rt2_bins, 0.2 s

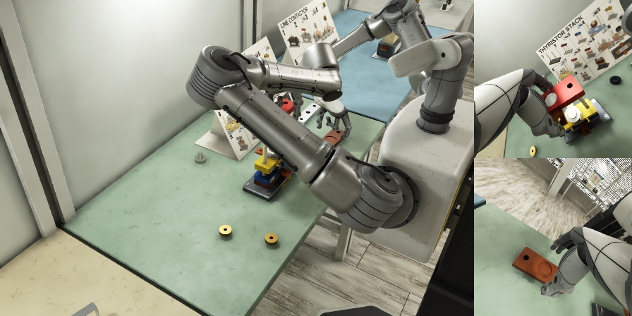R 429 -389 56, 0 0 -100, -100 6 0, 81, tips 11 3 134, 26 100 135, 7 99 136, -11 44 71. L 475 -99 255, 0 0 -100, -100 -2 0, 81, tips 11 -3 134, 26 -101 136, 7 -101 135, -11 -46 60. Base. Camera -81 903 987, 46 -64 -62, -81 -58 0

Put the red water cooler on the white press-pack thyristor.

0 128 128 128 128 128 128 55 128 128 128 128 128 128 128 128 128 128 128 128 127 128 123 128 128 128 92 128 128 128 128 128 128 128 128 128 128 128 128 128 128 128
